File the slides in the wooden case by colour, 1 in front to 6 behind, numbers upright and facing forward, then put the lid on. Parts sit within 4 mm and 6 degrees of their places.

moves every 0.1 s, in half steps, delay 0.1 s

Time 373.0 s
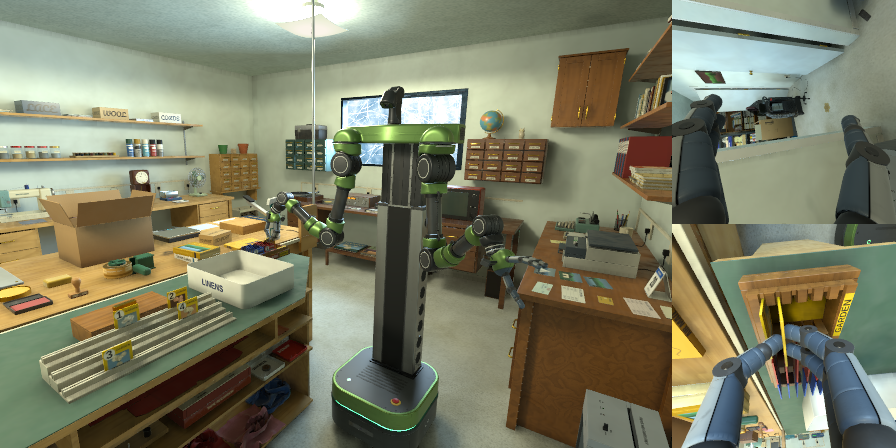C513 R414627721490596476583495445000t500492645i512507646m488507646e499615687 L644600491530531410490595529126t500575645i512426647m488426647e607617603

hold
hold
Rt500507497i500494498m500495498
R502496501t500502499i500498499m500498499
Rt500499500i500501500m500501500
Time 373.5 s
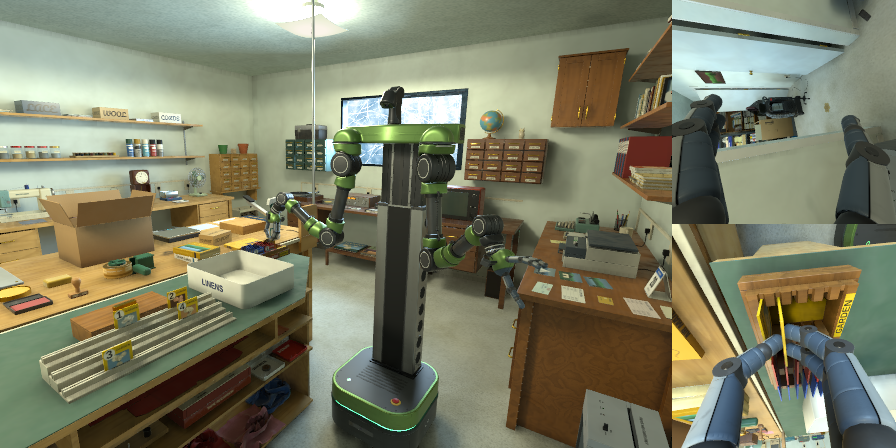C513 R414627721490596476583495445000t500492645i512508647m488508646e499615687 L644600492530531410490595529126t500575645i512426647m488426647e607617603

R499492502
R499478502t500498500i500502500m500502500
R501460496t500497500i500503500m500503500
R499444472t500494500i500505500m500505500
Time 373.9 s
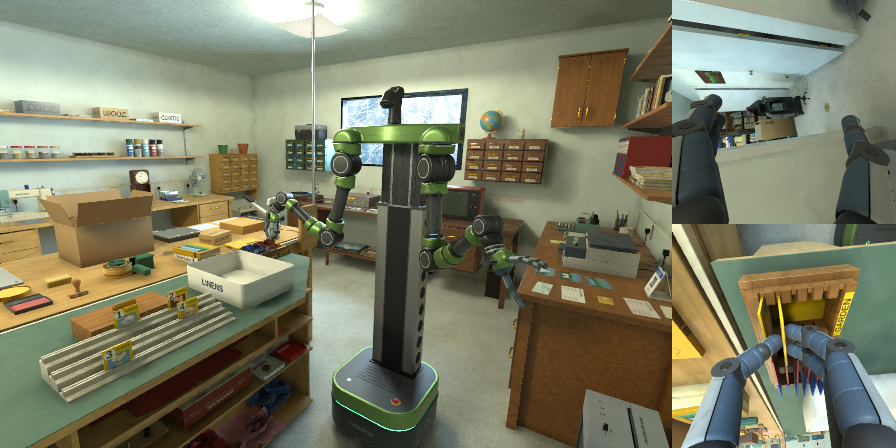C513 R414625721490596476583495445003t500490645i512509647m488509647e497615688 L644600492530531410490595529126t500575645i512426647m488426647e607617603

R497436440t500495500
R492452404
R492472381i500502500
R492492368498500499500
